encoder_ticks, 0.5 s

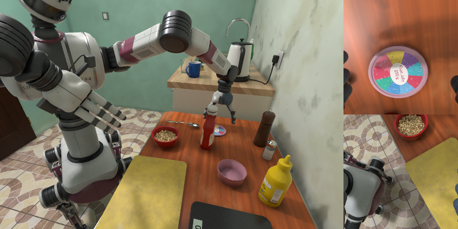R joints 138 20 74 96 -31 -61 38, 491 75 277, -32 51 -79, 91 39 -12, 126, tips 0 -76 145, 23 74 147, 0 74 147, -23 74 147. L joints 134 15 -62 93 64 -57 115, 441 633 69, 0 0 -100, 87 50 0, 122, tips 0 71 145, 23 -69 147, 0 -69 146, -23 -68 147. Torso joints 107. Camera 940 37 496, -74 46 -49, 52 85 1
3616,2280,2887,3143,1690,1351,2486,126,0,-76,145,23,74,147,0,74,147,-23,74,147,3575,2223,1344,3112,2777,1405,3356,122,0,71,145,23,-69,147,0,-69,146,-23,-68,147,107

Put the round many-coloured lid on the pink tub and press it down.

3617,2280,2887,3143,1691,1351,2486,126,0,-75,145,23,74,147,0,74,147,-23,74,147,3538,2214,1407,3124,2816,1460,3356,117,0,66,145,23,-65,147,0,-64,146,-23,-64,147,107
